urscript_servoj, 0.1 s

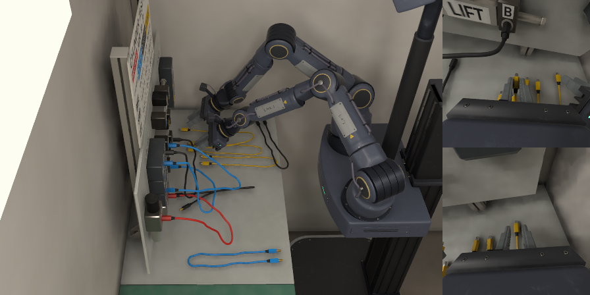R joints -12 54 -38 99 -32 -24 33, 635 -309 56, 74 -5 -67, -7 -100 0, 23. L joints -68 86 -51 76 19 9 43, 606 -155 71, 74 -8 -67, -1 -99 10, 13. Torso joints 570. Base. Camera 554 1254 1466, -2 -71 -71, -100 2 0
servoj([-0.2062, 0.9499, -0.6702, 1.7294, -0.5623, -0.4182, 0.5814]) # right
rq_move(201) # right
servoj([-1.1800, 1.5008, -0.8910, 1.3345, 0.3232, 0.1552, 0.7575]) # left
rq_move(224) # left
set_torso([0.570])
set_base([0.000, 0.000, 0.0000])

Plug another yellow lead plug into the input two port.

servoj([-0.2074, 0.9570, -0.6710, 1.7237, -0.5547, -0.4153, 0.5831]) # right
servoj([-1.1794, 1.5001, -0.8908, 1.3340, 0.3228, 0.1560, 0.7570]) # left
rq_move(254) # left
